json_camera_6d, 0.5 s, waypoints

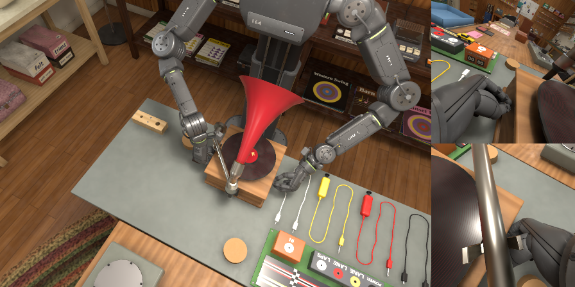R -11 50 1052, 46 10 88, -35 93 8, 8, tips 12 27 104, 20 51 105, 5 44 104, -9 36 47, -19 35 42. L 214 142 994, -86 11 49, 4 -96 29, 0, tips 13 -35 103, 20 -41 105, 5 -41 105, -8 -35 51, -18 -34 46. Base. Camera 989, 3 -52 -85
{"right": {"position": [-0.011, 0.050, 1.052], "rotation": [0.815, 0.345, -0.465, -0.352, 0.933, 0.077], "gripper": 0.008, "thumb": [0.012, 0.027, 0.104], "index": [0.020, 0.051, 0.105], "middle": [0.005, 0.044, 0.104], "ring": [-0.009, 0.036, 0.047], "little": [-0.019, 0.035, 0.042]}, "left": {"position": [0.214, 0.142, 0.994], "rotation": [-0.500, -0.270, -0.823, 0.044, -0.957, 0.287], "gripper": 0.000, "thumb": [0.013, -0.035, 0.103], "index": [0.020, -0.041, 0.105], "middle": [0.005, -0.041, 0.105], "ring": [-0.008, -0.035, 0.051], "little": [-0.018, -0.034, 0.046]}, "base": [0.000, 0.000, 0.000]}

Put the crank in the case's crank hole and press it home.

{"right": {"position": [0.003, 0.056, 1.047], "rotation": [0.809, 0.347, -0.475, -0.354, 0.932, 0.079], "gripper": 0.000, "thumb": [0.017, 0.059, 0.087], "index": [0.017, 0.034, 0.098], "middle": [0.004, 0.031, 0.096], "ring": [-0.009, 0.036, 0.046], "little": [-0.018, 0.036, 0.042]}, "left": {"position": [0.203, 0.138, 0.997], "rotation": [-0.500, -0.269, -0.823, 0.044, -0.957, 0.286], "gripper": 0.000, "thumb": [0.017, -0.066, 0.085], "index": [0.015, -0.025, 0.096], "middle": [0.003, -0.026, 0.095], "ring": [-0.009, -0.036, 0.049], "little": [-0.018, -0.034, 0.045]}, "base": [0.000, 0.000, 0.000]}
